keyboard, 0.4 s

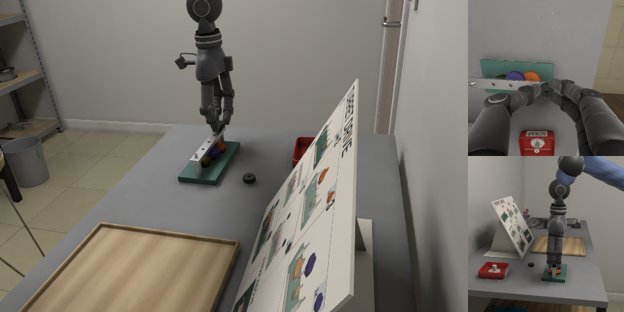R -70 378 886, 1 100 -1, 30 1 95, 15, tips 0 -21 177, 15 14 178, -15 18 178. Base. Camera 1282, -4 48 88, 100 8 0

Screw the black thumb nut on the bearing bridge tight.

> w1 e41 x14 thumb 0 1 0
